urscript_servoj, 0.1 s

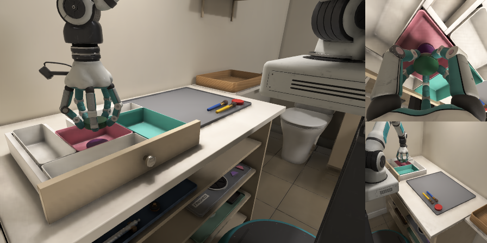R joints -48 47 83 0 50 150, 472 465 892, -1 0 -100, -20 -98 1, 51, tips 0 -34 146, 32 -10 146, 19 27 146, -20 27 146, -32 -11 146. Torso joints 694. Base. Camera -16 703 1103, 59 -71 -38, -76 -65 4
servoj([-0.8434, 0.8158, 1.4505, 0.0028, 0.8791, 2.6129])
rq_move(172)
set_thumb([0.000, -0.034, 0.146])
set_index([0.032, -0.010, 0.146])
set_middle([0.019, 0.027, 0.146])
set_ring([-0.020, 0.027, 0.146])
set_little([-0.032, -0.011, 0.146])
set_torso([0.694])
set_base([0.000, 0.000, 0.0000])

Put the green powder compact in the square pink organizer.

servoj([-0.8459, 0.8261, 1.4462, 0.0063, 0.8685, 2.6123])
rq_move(196)
set_thumb([0.000, -0.023, 0.142])
set_index([0.017, -0.006, 0.140])
set_middle([0.011, 0.016, 0.140])
set_ring([-0.012, 0.014, 0.141])
set_little([-0.017, -0.006, 0.141])
